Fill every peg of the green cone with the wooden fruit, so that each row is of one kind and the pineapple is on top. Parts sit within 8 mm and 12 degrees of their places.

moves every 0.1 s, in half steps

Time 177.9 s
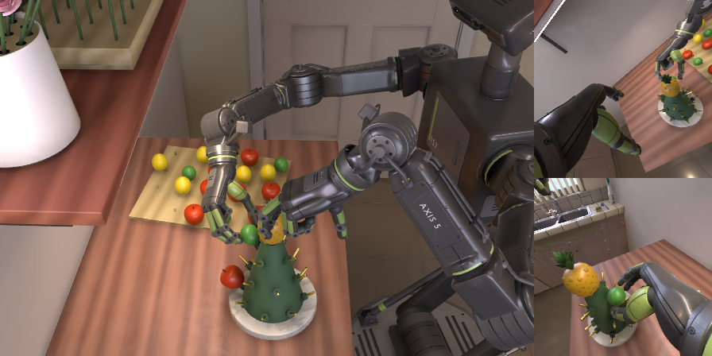C540 R486701450556571457434507425049t516513624i524578626m506576625r490543557l478542552e521681548 L511657407500600500599500488096t515511623i524395624m506395625r490460566l479461560e580658368

R484472519t499495500i500509500r500498504
R476470533501502502500m501503500r500497504l501498505
R473478549504504502500i499499500r500498504l500499503
R478498569510506505500t500501500l500500503
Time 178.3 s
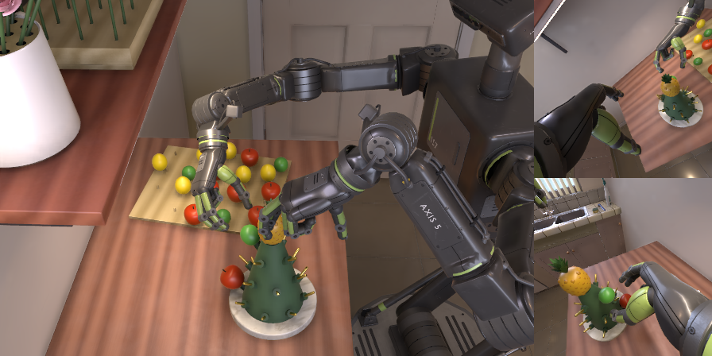C540 R480696457555572458433508426056t515511625i524582626m506582625r490539563l478540557e520678550 L511657407500600500599500488096t515511623i524395624m506395625r490460566l479461560e580658368

R484522586515510510500l500500502e507496566
R488536593519510512500r500500502e511498573
R490540595519506512500e514502566
R490538595517502513500r500501501l501500501e514504559
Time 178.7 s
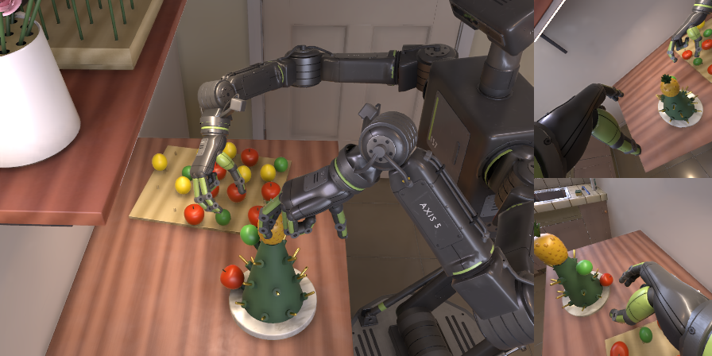C540 R476705478545582465428511432056t515511625i523582626m506583625r490539565l478540558e523677565 L511657407500600500599500488096t515511623i524395624m506395625r490460566l479461560e580658368

R488536596515500514500r500501501e516502558
R486534597515498517500l500499501
R484528598515498517500
R484526601515496517500
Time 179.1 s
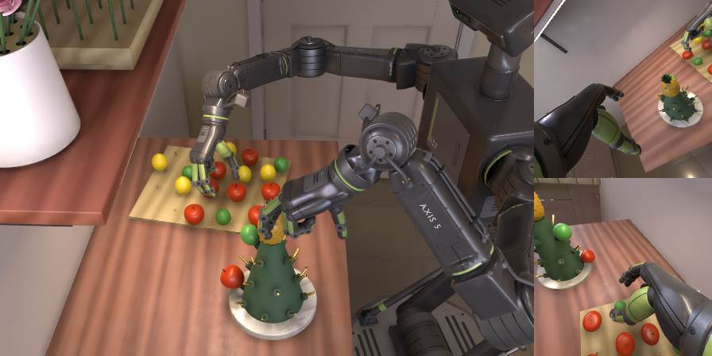C540 R472712499535590475427509432056t515511625i523582626m506583625r490540566l478539560e527678578 L511657407500600500599500488096t515511623i524395624m506395625r490460566l479461560e580658368

R482526602516494518500
R480526598514494520500
R479524597514494520500e524500539
R479522597516492523500e526498540
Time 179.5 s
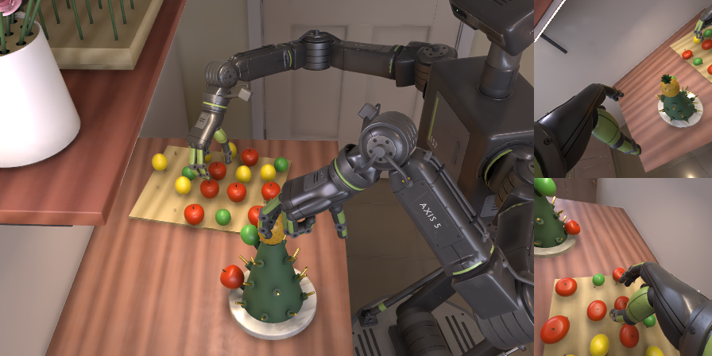C540 R466718520521597486429506430056t515511625i523582626m506583625r490540566l478539560e533679588 L511657407500600500599500488096t515511623i524395624m506395625r490460566l479461560e580658368

R479520597516490523500e527500537
R479522597516490523500e525502534
R477518593513492522500
R478516588511494519500
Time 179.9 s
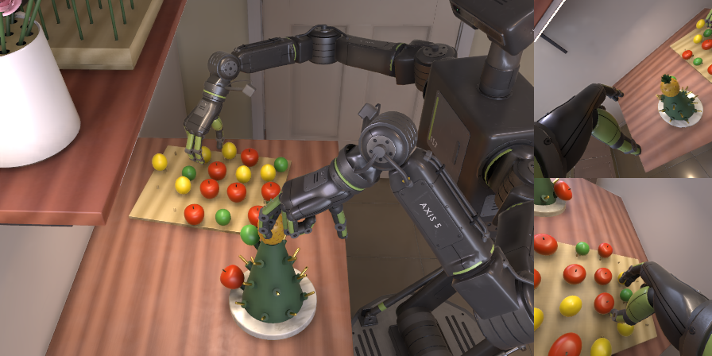C540 R460723541505600497433501425056t515511625i523582626m506583625r490540566l478539560e539680597 L511657407500600500599500488096t515511623i524395624m506395625r490460566l479461560e580658368

R480514580508496514500
R482514567505498509500
R485516553
R489516537
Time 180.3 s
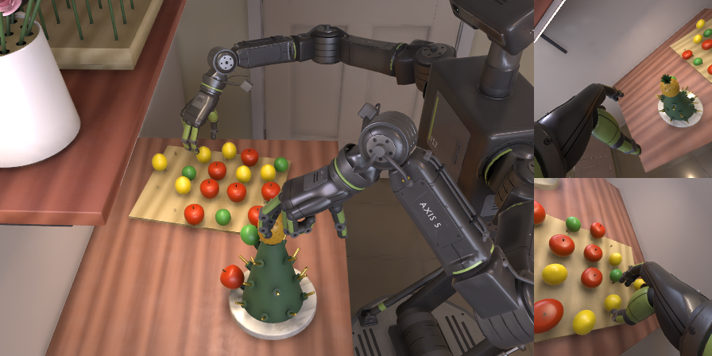C540 R456727555500600500434500425056t515511625i523582626m506583625r490540566l478539560e541681599 L511657407500600500599500488096t515511623i524395624m506395625r490460566l479461560e580658368

R495516519
R500510507
R502504503
hold
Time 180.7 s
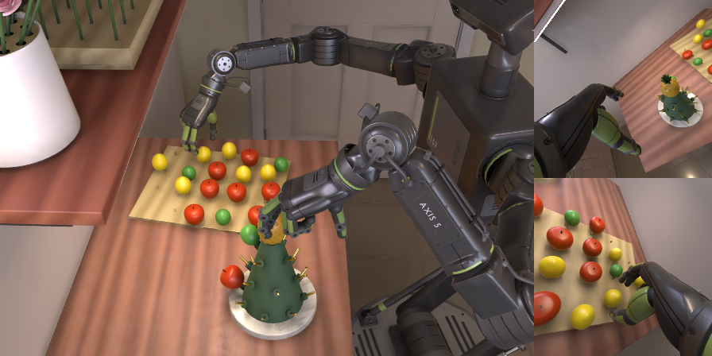C540 R455730557500600500434500424056t515511625i523582626m506583625r490540566l478539560e541682599 L511657407500600500599500488096t515511623i524395624m506395625r490460566l479461560e580658368

hold
R502498499
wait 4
R502498496
hold
hold
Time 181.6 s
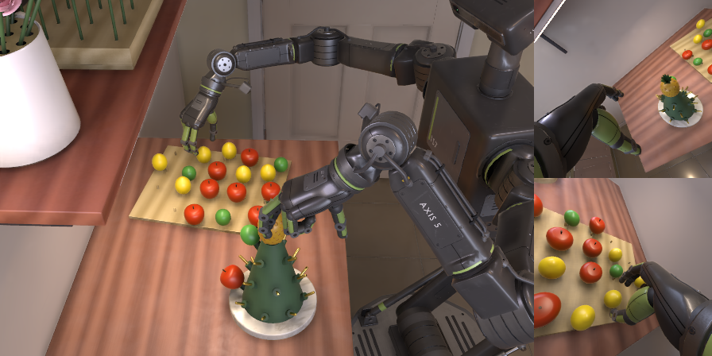C540 R455730556500600500434500425056t515511625i523582626m506583625r490540566l478539560e541682599 L511657407500600500599500488096t515511623i524395624m506395625r490460566l479461560e580658368

hold
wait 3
R501510502t500505500i500495500m500495500
R499524503
R498532501t500505500i500495500m500495500
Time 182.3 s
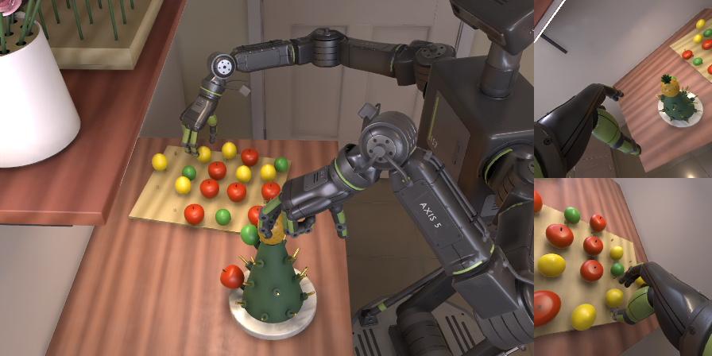C540 R455733557500600500434500425049t515514625i523578626m506579625r490540566l478539560e541684598 L511657407500600500599500488096t515511623i524395624m506395625r490460566l479461560e580658368

R500528500t500504500i500495500m500495500
R503522501t500504500i500495500m500495500
R503514501t500504500i500494500m500495500
Rt500504500i500494500m500495500
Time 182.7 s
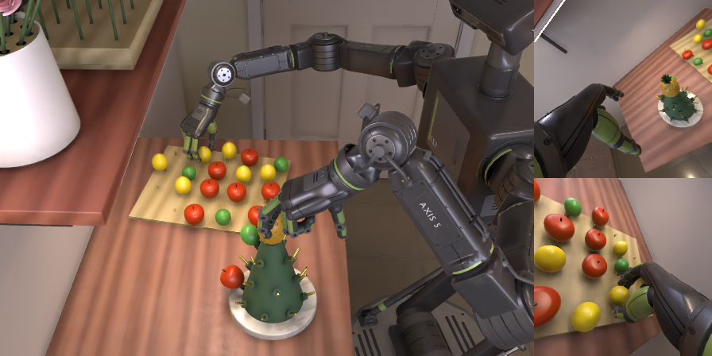C540 R455738557500600500434500425039t515519625i523572626m506573625r490540566l478539560e541686598 L511657407500600500599500488096t515511623i524395624m506395625r490460566l479461560e580658368

Rt500504500i500494500m500495500
Rt500505500i500494500m500495500
Rt500500499i500499500m500495500
Rt500508499i500496499m500497499r500500499l501500499
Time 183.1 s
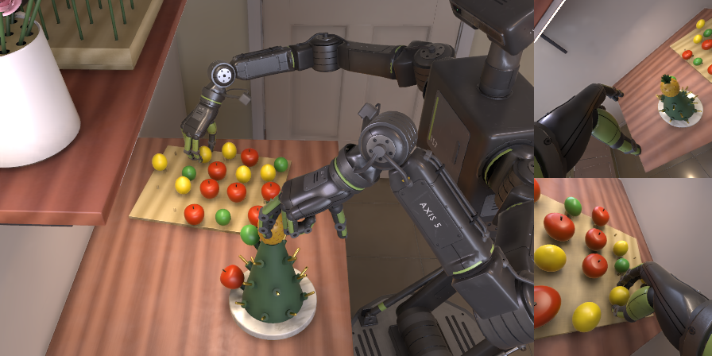C540 R455738557500600500434500425034t515520625i524568626m506569626r490540566l478539560e541686598 L511657407500600500599500488096t515511623i524395624m506395625r490460566l479461560e580658368

R502496499t501516497i499493498m500495498r500500497l501501498
R502480499t502519496i499492497m500494497l501501497
R503460498r500500497
R513446487t502518496i499489497m499492497r500500497l500500498e504472511
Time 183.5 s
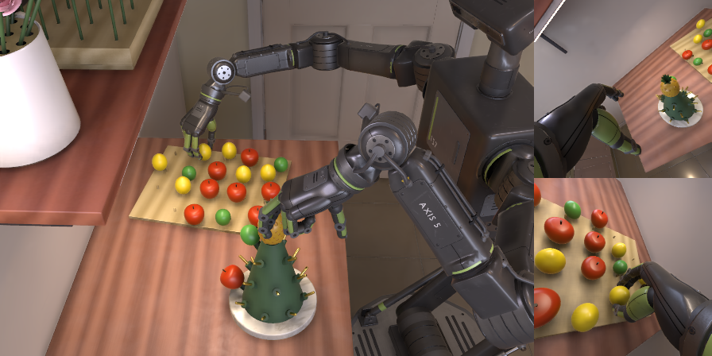C540 R455734556500600500434500425032t515522624i524569625m507569625r490540563l479540557e541685598 L511657407500600500599500488096t515511623i524395624m506395625r490460566l479461560e580658368

R527444472r500500497l500500498
R546452449500498500500t501518496r500500497l500500498
R560460429501496502500
R566468420506492506500t502520495i498488497m500492497r500501497l500501498
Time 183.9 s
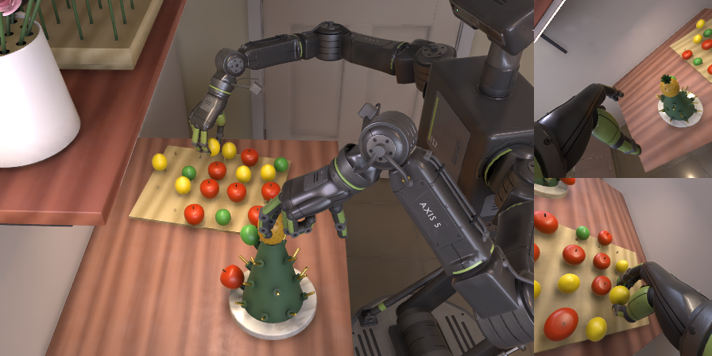C540 R464724547499600501435500424031t515522624i525568625m506568625r490540560l479540555e544680603 L511657407500600500599500488096t515511623i524395624m506395625r490460566l479461560e580658368

R568472415508486509500l500501498
R568478412510482513500l500501498
R568482412514478515500r499501498l500501498
R566484411514476515500e480488482
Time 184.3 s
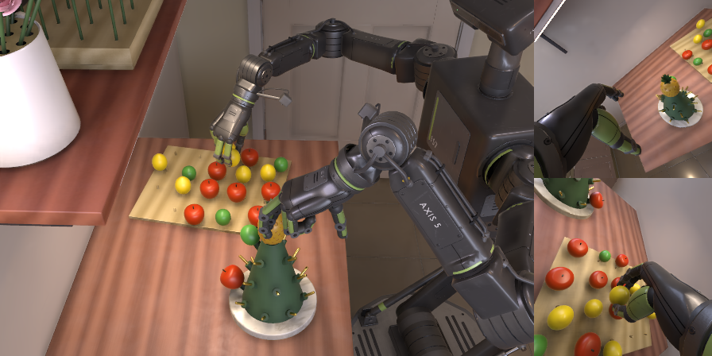C540 R478720529489599509445501416031t515522624i524568625m506568625r490541557l478541552e544678603 L511657407500600500599500488096t515511623i524395624m506395625r490460566l479461560e580658368

R565484410514478515500
R565484410512480516500r500502499
R564486408512480516500
R560486410511482514500
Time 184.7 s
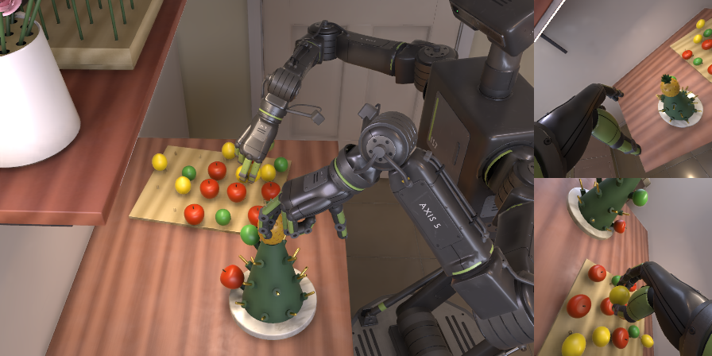C540 R491717510475596515458504409031t515522624i524568625m506568625r490543556l478542551e538677596 L511657407500600500599500488096t515511623i524395624m506395625r490460566l479461560e580658368

R561486407509482515500
R558488407508484514500
R557488405508486514500
R555488406508488514500e456482403
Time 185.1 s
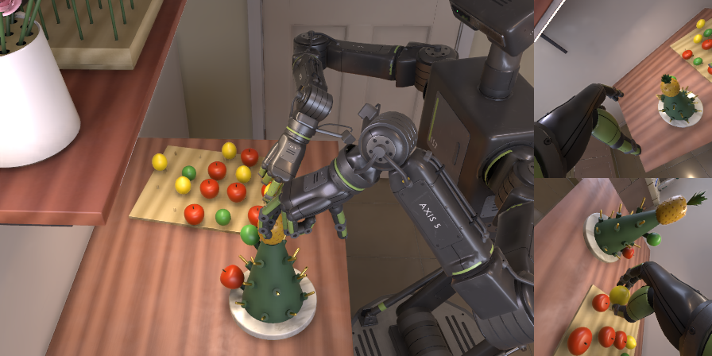C540 R503714489463591518469506405031t515522624i524568625m506568625r490543556l478542551e528676580 L511657407500600500599500488096t515511623i524395624m506395625r490460566l479461560e580658368

R554488404508488514500
R550488405507490515500
R549488403507492515500
R547486404507494515500
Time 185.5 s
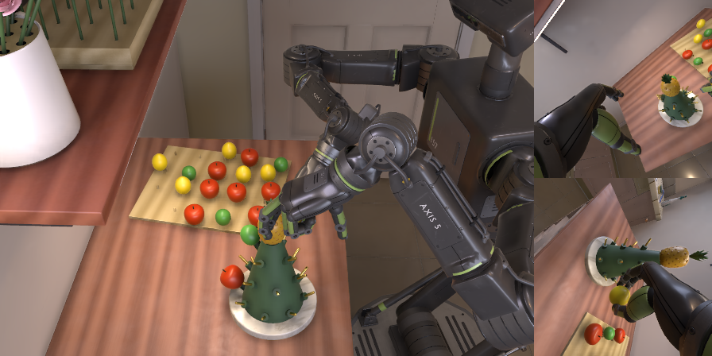C540 R513712468452585520475509404031t515522624i524568625m506568625r490543556l478542551e521672555 L511657407500600500599500488096t515511623i524395624m506395625r490460566l479461560e580658368

R543486401507494515500
R541488401505496516500
R537488403505498516500e518478382
R531490409505500516500
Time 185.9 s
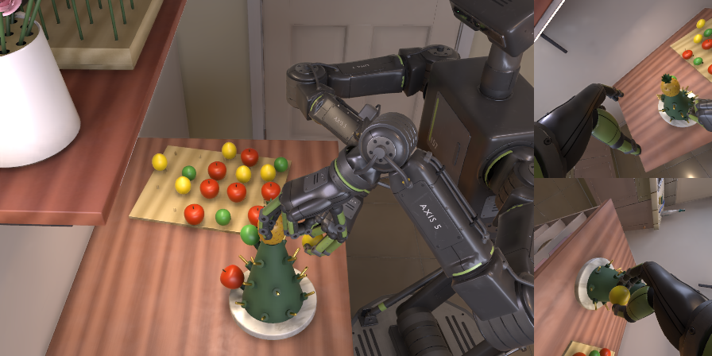C540 R522709446442578523476511403031t515522624i524568625m506568625r490543556l478542551e522669528 L511657407500600500599500488096t515511623i524395624m506395625r490460566l479461560e580658368

R525490417504502514500
R518492429503504512500
R510496443502504511500
R501502467
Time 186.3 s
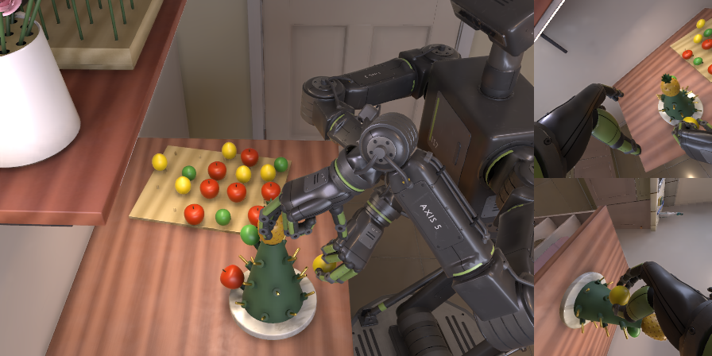C540 R525708430436572527473512405031t515522624i524568625m506568625r490543556l478542551e529666510 L511657407500600500599500488096t515511623i524395624m506395625r490460566l479461560e580658368

R493508488499500503500
R493508500
R497504502
Rt503520495i497487497m501492498
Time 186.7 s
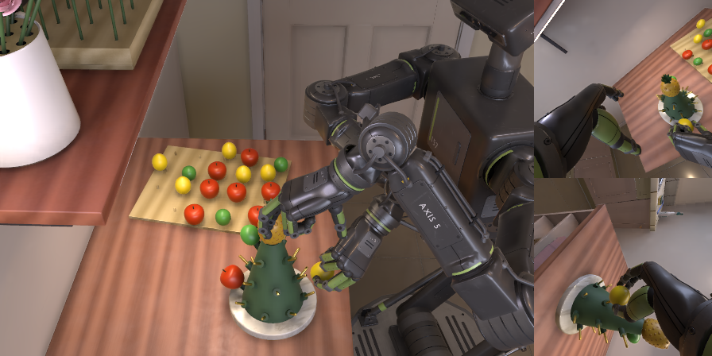C540 R524710428435571527473511405031t515522624i524568625m506568625r490543556l478542551e530667508 L511657407500600500599500488096t515511623i524395624m506395625r490460566l479461560e580658368

R501498502
hold
hold
hold
hold
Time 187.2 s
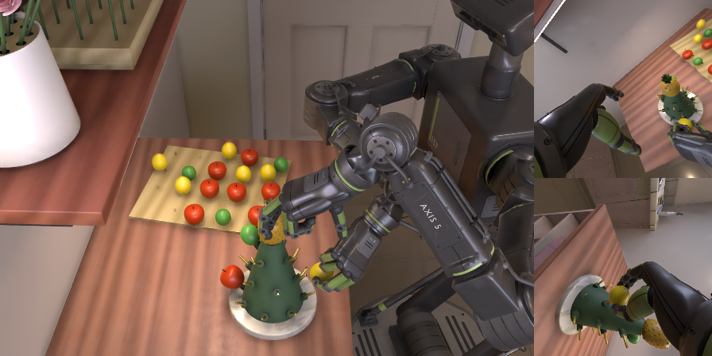C540 R524710428435571527473511404031t516522624i523568626m507568625r490543556l478542551e530667508 L511657407500600500599500488096t515511623i524395624m506395625r490460566l479461560e580658368

R502496503
R501498506
hold
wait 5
R495500508501500502500
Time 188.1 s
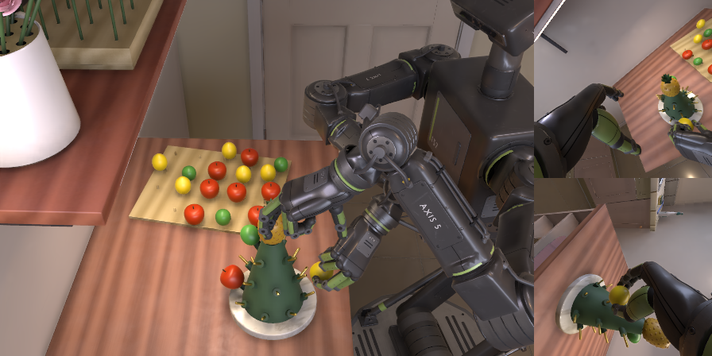C540 R524710429435571527473511404031t516522624i523568626m507568625r490543556l478542551e530668509 L511657407500600500599500488096t515511623i524395624m506395625r490460566l479461560e580658368

R488502512
R488506512499498503500
R492508510
R492510507500500500500t501520495
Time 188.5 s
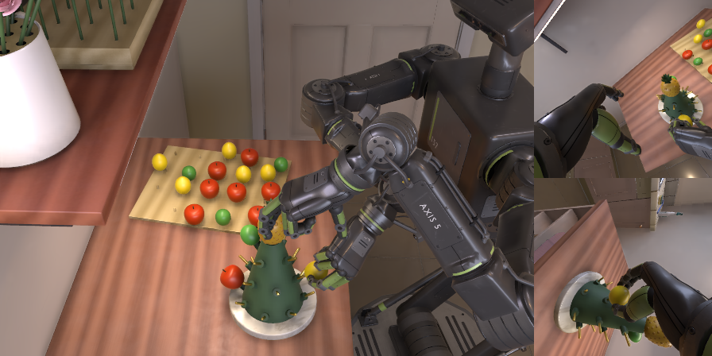C540 R521711430434570527473511404031t516522624i523568626m507568625r490543556l478542551e528668511 L511657407500600500599500488096t515511623i524395624m506395625r490460566l479461560e580658368

R490510506
R490510506
R491510508e496516509
R489512509e496524509
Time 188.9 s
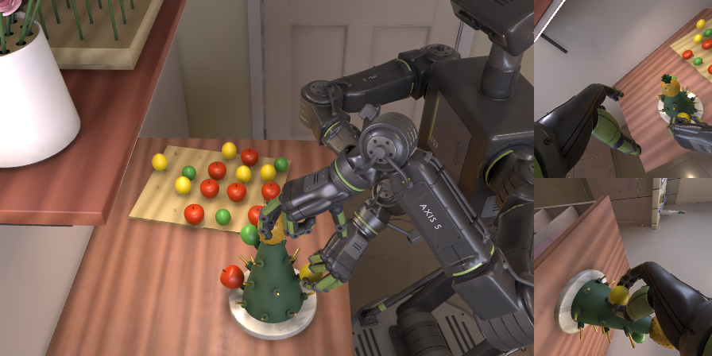C540 R519714431434570527473511404031t515522624i523568626m507568625r490543556l478542551e528670513 L511657407500600500599500488096t515511623i524395624m506395625r490460566l479461560e580658368

R489512509e496524509
Re499514503 Le502500499
hold
L504496502500500500500
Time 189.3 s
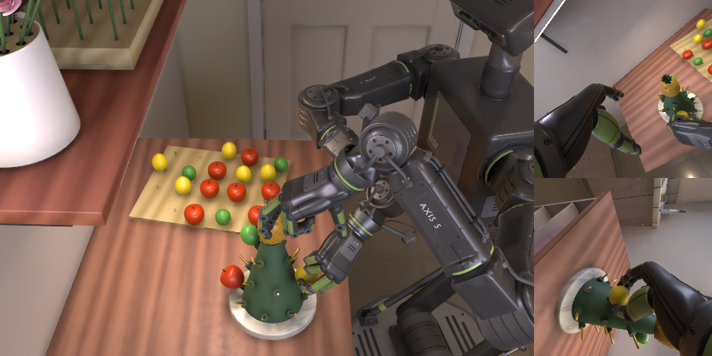C540 R517716432434570527473511404031t515522624i523568626m507568625r490543556l478542551e527674514 L511657407500600500599500488096t515511623i524395624m506395625r490460566l479461560e580658368

hold
hold
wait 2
Rt501518496i499489497m500493498
R503496501t500508499i499495499m500497499 L502496503
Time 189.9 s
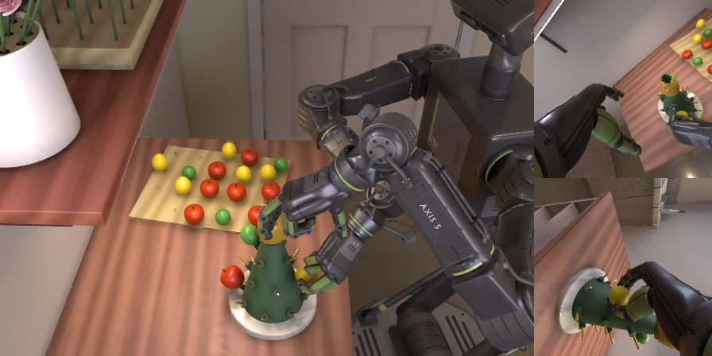C540 R517716432434570527473511404031t515522624i523568626m507568625r490543556l478542551e527674514 L511657407500600500599500488096t515511623i524395624m506395625r490460566l479461560e580658368

Rt500499500i500501500m500501500
R504494502t500498500i499503500m500503500
R505494501t500496500i500505500m500505500
R507492500t500488499i500514499m500514499r500499502l500499502
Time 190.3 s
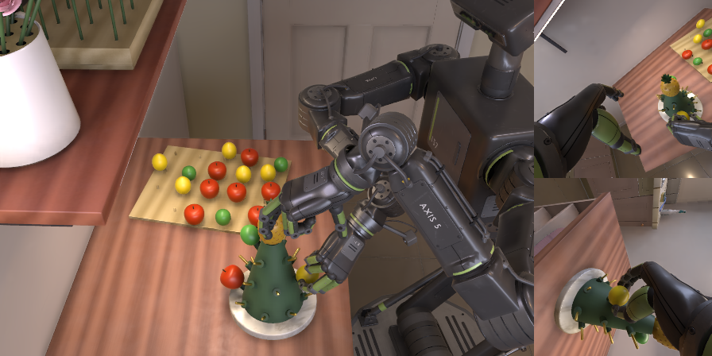C540 R517715432434570527473511404037t515519625i523571626m507571626r490543556l478542551e527673513 L511657407500600500599500488096t515511623i524395624m506395625r490460566l479461560e580658368

R517484497t500486500i500517500m500516500r500498506l500499503
R526472496t500490500i500512500r500499504l501497504
R533464508t500496500r500497504l501499505
R534460529r500498504
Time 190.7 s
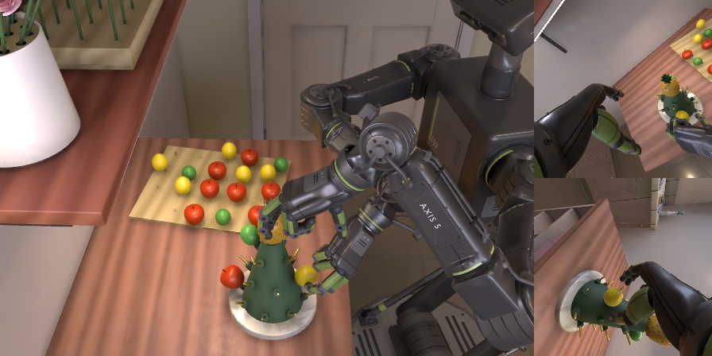C540 R522710431434570527473511404065t515507624i523587626m507586625r490541561l479539555e528671512 L511657407500600500599500488096t515511623i524395624m506395625r490460566l479461560e580658368

R524468563499502498500l500500503e483482541
R510478590495506496500e475468564
R496486605491510489500r500500502l500500502e473476586
R485490607486514485500e472498605
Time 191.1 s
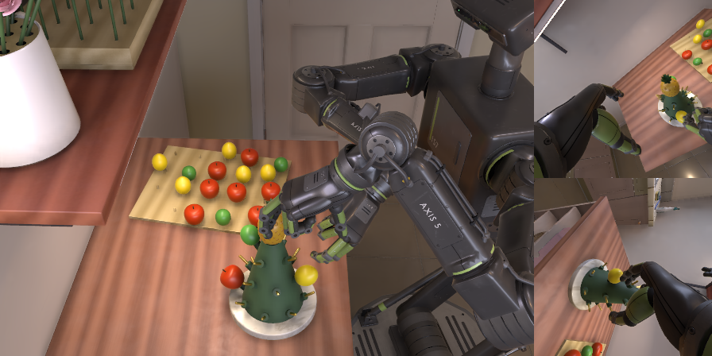C540 R525705448437573526470508405065t515507624i523587626m507587625r490539564l478539559e523666525 L511657407500600500599500488096t515511623i524395624m506395625r490460566l479461560e580657368

R477500605484518482500r500501501e481520607
R470502602483520480500r500501501e487526615
R463504602483520480500e498526620
R458506597486520480500 Le503500498
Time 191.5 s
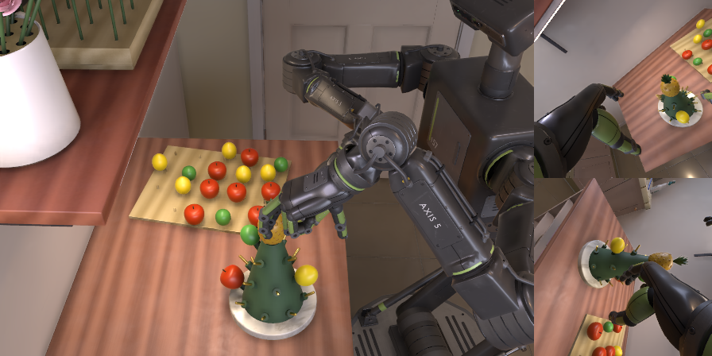C540 R518706470452584524458502409065t515507624i523587626m507587625r490540566l478539560e520671551 L511657407500600500599500488096t515511623i524395624m506395625r490460566l479461560e580658368

R451510597486520480500e520536619
R446510593485518483500e530542615
R443516591486518485500
R436516588486518485500
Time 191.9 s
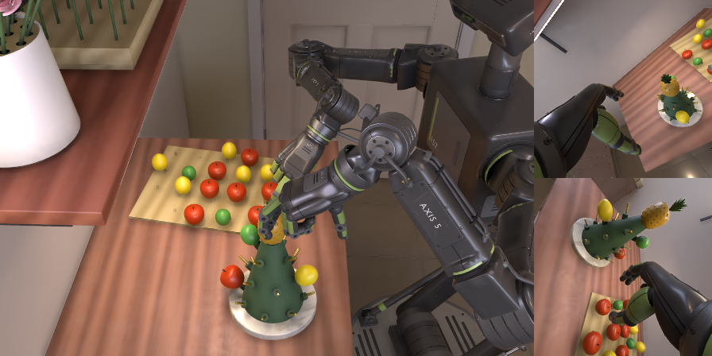C540 R507710489467592520446499416065t515507624i523587626m507587625r490540566l478539560e526678576 L511657407500600500599500488096t515511623i524395624m506395625r490460566l479461560e580658368

R431518583486518485500
R426522579486520485500
R421524574486520485500
R417524568487518487500
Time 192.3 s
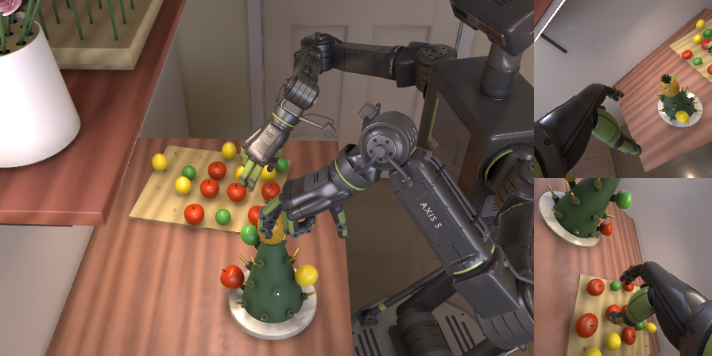C540 R491715506481597514434498425065t515507624i523587626m507587625r490540566l478539560e535682591 L511657407500600500599500488096t515511623i524395624m506395625r490460566l479461560e580658368

R418526561487518487500
R416528558487520487500
R419528548488522488500e502508499
R427526537489520490500e493504488
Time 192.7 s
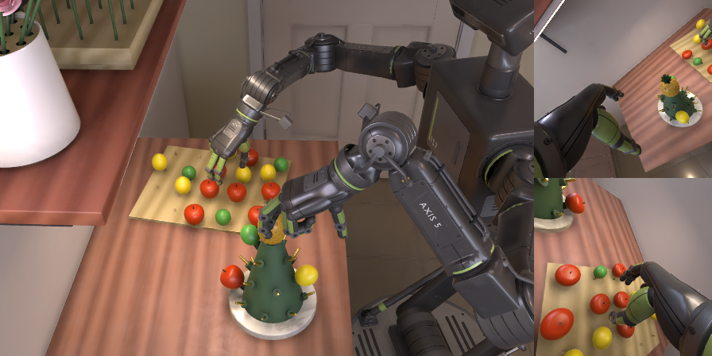C540 R473721517493600506424499435065t515507624i523587626m507587625r490540566l478539560e537684594 L511657407500600500599500488096t515511623i524395624m506395625r490460566l479461560e580658368

R438526528489516490500
R450526521490514492500
R466522513495510496500
R483520506
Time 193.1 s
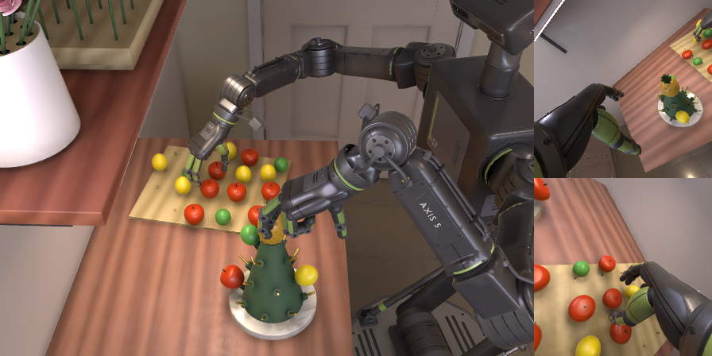C540 R462727522500600501418501443065t515507624i523587626m507587625r490540566l478539560e535686590 L511657407500600500599500488096t515511623i524395624m506395625r490460566l479461560e581658368

R496512500498502501500
R501504502
hold
R501498502
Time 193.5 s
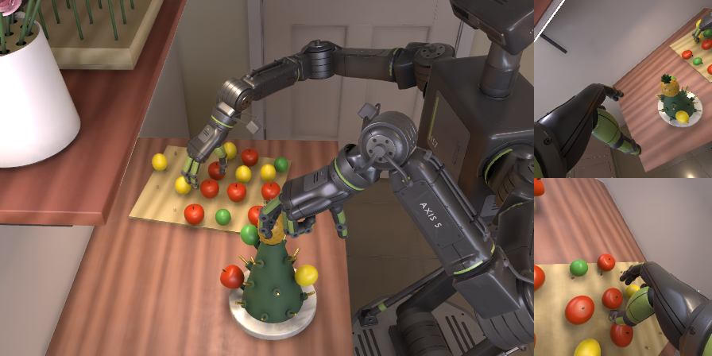C540 R461729522500600500417500444065t515507624i523587626m507587625r490540566l478539560e535687590 L511657407500600500599500488096t515511623i524395624m506395625r490460566l479461560e581658368

hold
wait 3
R502498499
R503498498
hold
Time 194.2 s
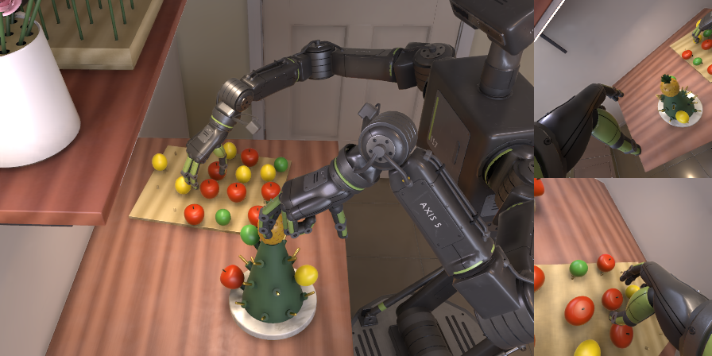C540 R461729522500600500417500444065t515507624i523587626m507587625r490540566l478539560e535687590 L511657407500600500599500488096t515511623i524395624m506395625r490460566l479461560e581658368

hold
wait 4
R501500502t500502500i500501500m500499500
R499512503t500506500i500497500m500495500
R500526504
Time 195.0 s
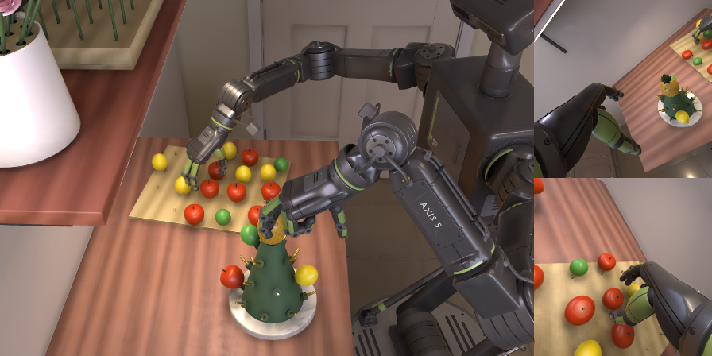C540 R461731522500600500417500444060t515510624i523586626m507584626r490540566l478539560e535688590 L511657407500600500599500488096t515511623i524395624m506395625r490460566l479461560e581658368

R500532504t500505500m500495500
R502530503t500504500i500497500m500495500
R501524502t500504500i500496500m500495500
R501516502t500504500m500495500
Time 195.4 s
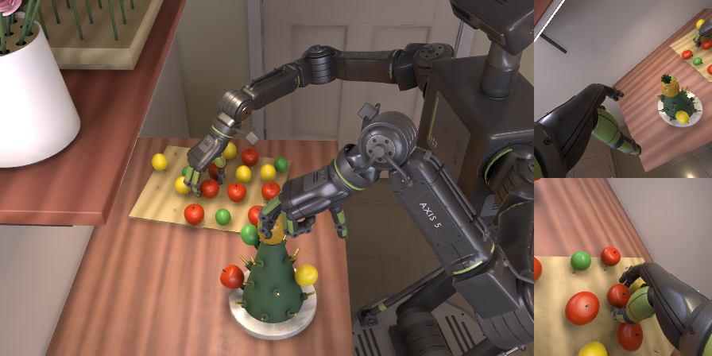C540 R460738522500600500417500444050t515515624i523581626m507578626r490540566l478539560e536690589 L511657407500600500599500488096t515511623i524395624m506395625r490460566l479461560e581658368

R503508501t500504500i500496500m500494500
Rt500499500i500495500m500495500
Ri500495500m500494500
Ri500494500m500500499
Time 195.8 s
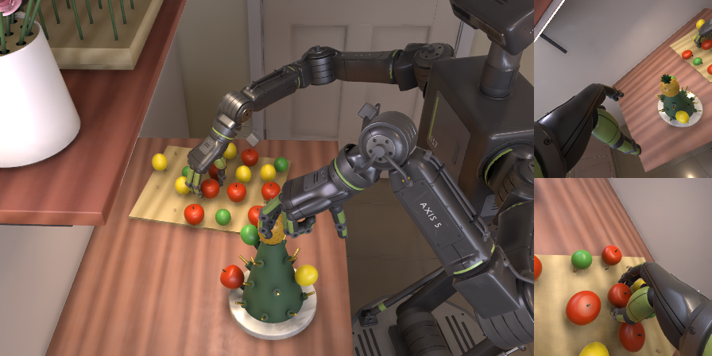C540 R461738522500600500417500444045t515514624i523576626m507573626r490540566l478539560e536691589 L511657407500600500599500488096t515511623i524395624m506395625r490460566l479461560e581658368

Ri500494499
R501494502i500493499
R503480501t500505500i500497500m500497500
R503462498t501513499i500495499m500493499r500500498l501500498
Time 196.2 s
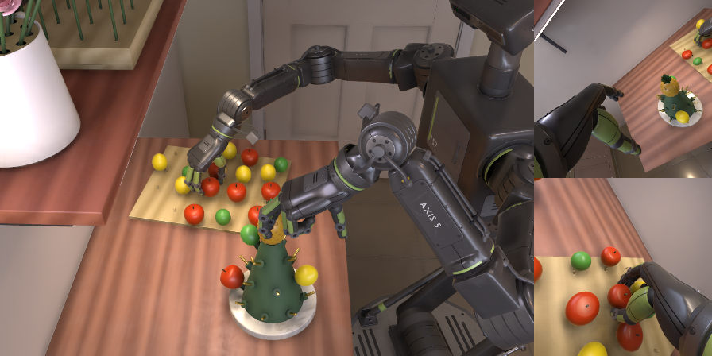C540 R461736522500600500417500444044t515514624i524573626m507573625r490540566l478539560e536690589 L511657407500600500599500488096t515511623i524395624m506395625r490460566l479461560e581658368

R506450487498504497500t501520497i499492498m499490498r500500497
R512450474493508492500t502520497i499490498l501500497
R519460454487514487500t501520496i499489498m500490497r500500497
R523476442484520482500r500500497l501500498e481494472
